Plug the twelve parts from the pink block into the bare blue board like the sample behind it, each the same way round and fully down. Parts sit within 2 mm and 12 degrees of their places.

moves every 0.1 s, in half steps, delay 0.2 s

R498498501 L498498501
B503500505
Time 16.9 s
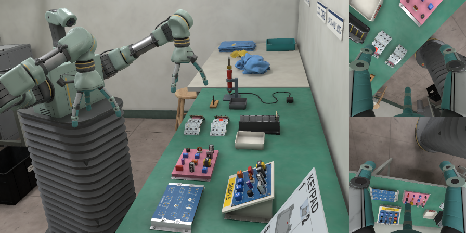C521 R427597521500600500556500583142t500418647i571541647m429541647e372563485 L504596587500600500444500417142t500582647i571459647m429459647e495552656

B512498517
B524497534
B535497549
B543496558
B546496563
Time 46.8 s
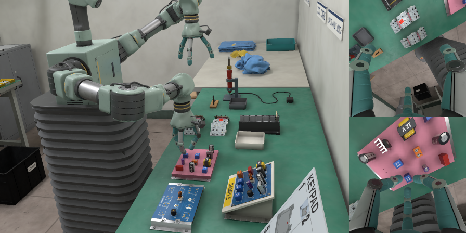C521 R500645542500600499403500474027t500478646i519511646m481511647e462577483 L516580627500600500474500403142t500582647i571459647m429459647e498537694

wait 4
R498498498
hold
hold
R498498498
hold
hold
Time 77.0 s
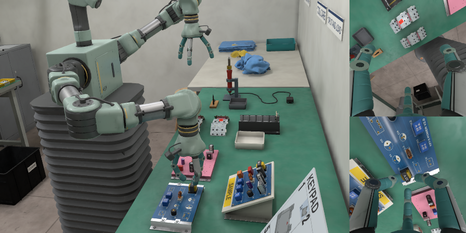C521 R503640487500600500459500591034t500475646i522513647m478513647e436578465 L515580627500600500474500403142t500582647i571459647m429459647e498537694

R473496590500388500500
R471496597500382500500
R469498597500380500500
R472496593500386500500
R474498584500396500500
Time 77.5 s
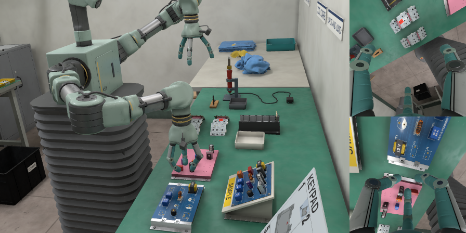C521 R498639505500600500406500535034t500475646i522513647m478513647e439575466 L516580627500600500474500403142t500582647i571459647m429459647e498537694

R479504568500414500500
R483512551502434500500
R488520529502460500500
R493524514
R497520505
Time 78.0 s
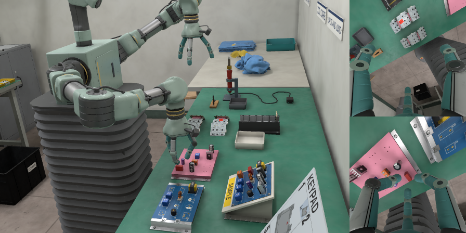C521 R494641518500600500403500476034t500475646i522513647m478513647e444574469 L516580627500600500474500403142t500582647i571459647m429459647e498537694

R498512502
hold
R498500500
hold
hold
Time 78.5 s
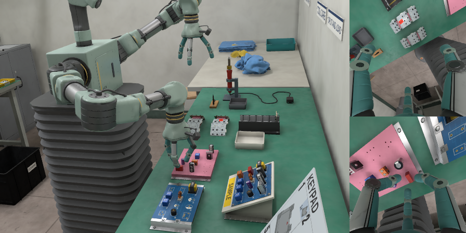C521 R494644519500600500404500473034t500475646i522513647m478513647e444576469 L516580627500600500474500403142t500582647i571459647m429459647e498537694

R498498500
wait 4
Rt500501500i498499499m501499499
R498500500t500508497i489494495m510494495
R498504500t500503500i496498500m503498500
R498510500t500506498i492495497m508496497
R498514500t500514494i483490490m517490491
R498518500t500501500i497499499m502499500
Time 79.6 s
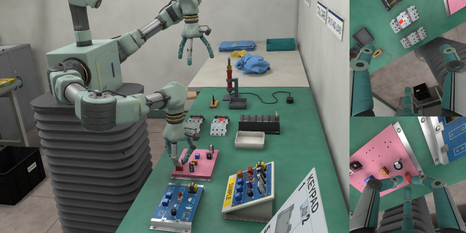C521 R494645519500600500404500474022t500480645i516509645m483509645e444577469 L516580627500600500474500403142t500582647i571459647m429459647e498537694

R498516500t500507497i491495495m509495496
R498514500t500491505i511507507m489506507
Ri512507506m488507506
Ri515509508m485509508
Ri516509508m483509508
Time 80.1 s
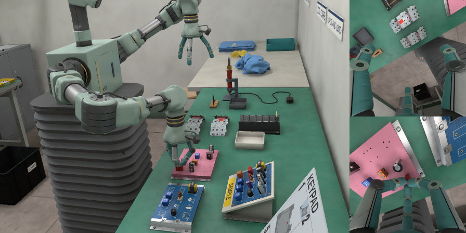C521 R494647519501600500404501473008t500482646i508505641m492505641e444578470 L515580627500600500474500403142t500582647i571459647m429459647e498537694

R496514499i516509508m483509508
Ri518509509m496502502
Ri519510509m503498499
R496510499t500496500i524513509m503498498
R495500497i526514509
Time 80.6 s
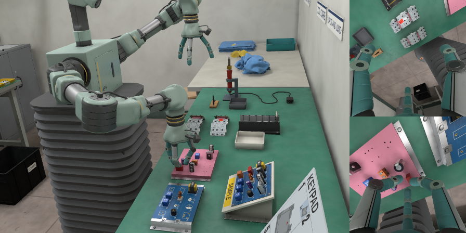C521 R494647519501600500404501473024t500479647i511507642m477513649e444578470 L515580627500600500474500403142t500582647i571459647m429459647e498537693

R495492497i528514509m500500499
R496484499i514507503
R496476501i492496498
R496480501i485492496
hold
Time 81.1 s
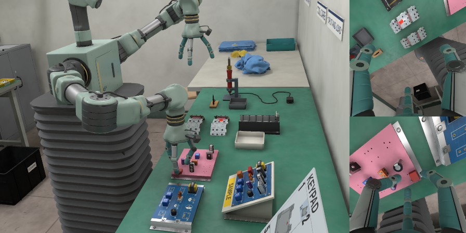C521 R494645519500600500404500474043t500476647i535520651m479512647e444577469 L516580627500600500474500403142t500582647i571459647m429459647e498537693

Ri492496497
hold
hold
hold
hold
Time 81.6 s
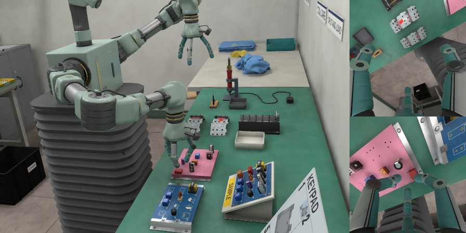C521 R494644519500600500404500474032t500476647i521513647m479512647e444576469 L516580627500600500474500403142t500582647i571459647m429459647e498537694

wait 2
R498490500t500499500i501500500m498501500
R498480500
R498464500
R498456500502496500500
R497460495513480503500
R495472487528462504500
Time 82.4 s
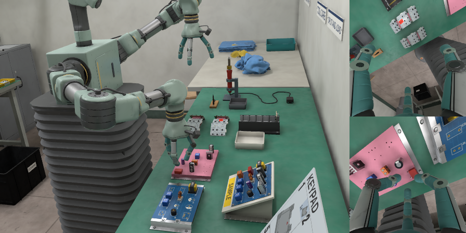C521 R494641519500600500404500473035t500475647i522513647m478513647e444574469 L516580627500600500474500403142t500582647i571459647m429459647e498537694

R495484479540444503500
R494492475549436499500
R494498473554432492500
R492500473556434483500
R492498475553440470500
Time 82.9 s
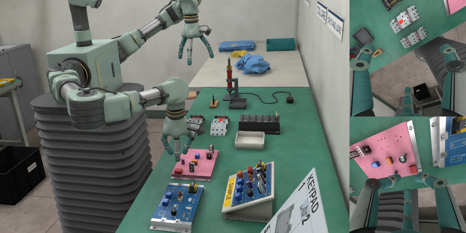C521 R493637516495597523417509445035t500475647i522513647m477513647e435575465 L516580627500600500474500403142t500582647i571459647m429459647e498537694

R490498476550448458500
R490500476543454447500
R488500476540460440500
R489504478533468437500
R491508479525476441500
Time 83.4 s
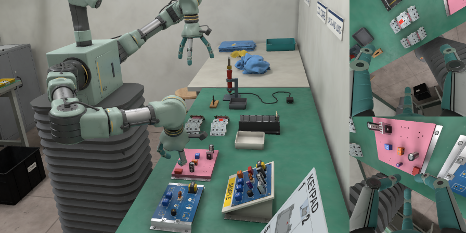C521 R491637512502583555452549427035t500475647i522513647m477513647e421581460 L516580627500600500474500403142t500582647i571459647m429459647e498537694

R493520487515484460500
R497530495507492478500
R498534500
R498528502
R498516502
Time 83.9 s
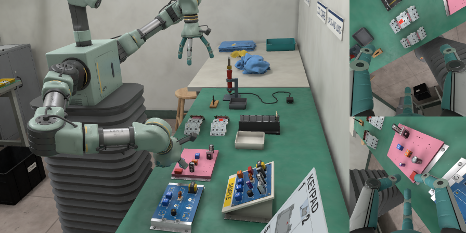C521 R491640509518571568482570432035t500475647i522513647m477513647e411586458 L515580627500600500474500403142t500582647i571459647m429459647e498537694

hold
hold
hold
Rt500510500i501501500m500501500
Rt500519495
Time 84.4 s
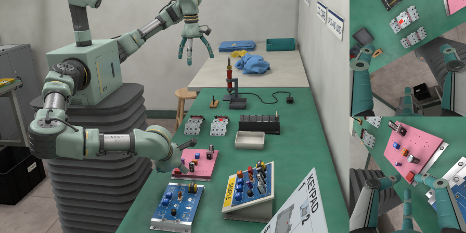C521 R491643509518571568482571432035t500475647i522513647m477513647e411587459 L515580627500600500474500403142t500582647i571459647m429459647e498537694

Rt500526487
Rt500528481
Rt500525478
Rt500519481
Rt500516483
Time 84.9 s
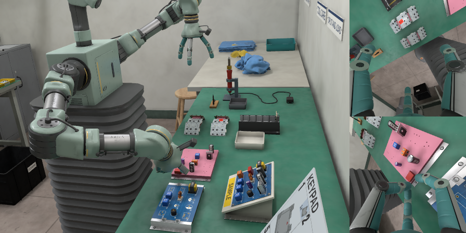C521 R491643509518571568482571432025t500509629i523513647m477514647e412587459 L515580627500600500474500403142t500582647i571459647m429459647e498537694

Rt500513485
Rt500509485
Rt500505490
Rt500501495
Rt500499496
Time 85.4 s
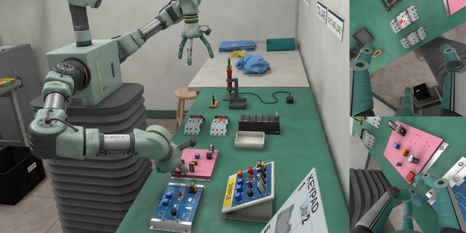C521 R491643509518571568482571432038t500528605i523513647m477514647e412587459 L515580627500600500474500403142t500582647i571459647m429459647e498537694

hold
Rt500500496
R499498504t500499500
R499500506t500499500
R500504510t500499500
R501508514t500500499
R502512516500502500500t500500498
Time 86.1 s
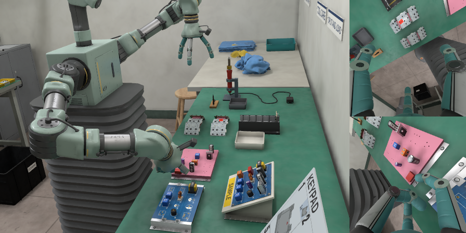C521 R491644509518571568482571432037t500526601i523513647m477514647e412587459 L515580627500600500474500403142t500582647i571459647m429459647e498537694

R502516520t500500498
R502516520t500500498
R502516520t500501499
R502512516500502500500t500501501
R501510514
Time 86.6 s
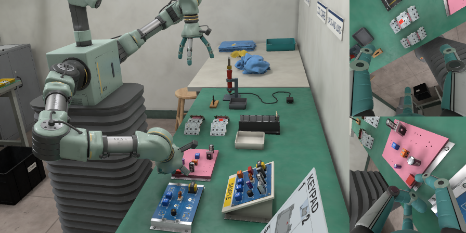C521 R492647513519571568481571432037t500527598i523513647m477514647e413589459 L515580627500600500474500403142t500582647i571459647m429459647e498537694

Rt500501502
R499502506t500501502
Rt500501503m499501500
Rm498501500
Ri501501501m497502500
Rm497503500
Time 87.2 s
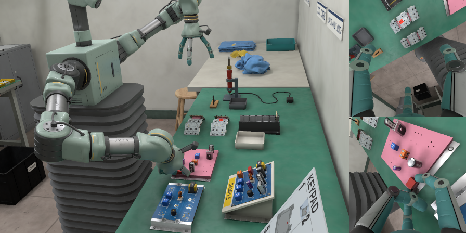C521 R492649514519571568481571432037t500528602i523513646m478512646e414590459 L515580627500600500474500403142t500582647i571459647m429459647e498537694

Ri497499501m503500501
Rt500500499i497500501
Ri496500501m504501501
Ri496501500m504501500
Rt500500501i496501501m504501501
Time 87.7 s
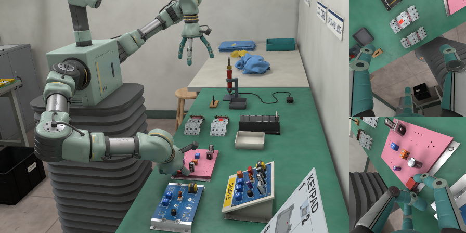C521 R492649514519571568481571432034t500529602i520511647m479511647e414590459 L515580627500600500474500403142t500582647i571459647m429459647e498537694

Ri495501500
hold
Rt500500499i497499498
Ri496498498
hold
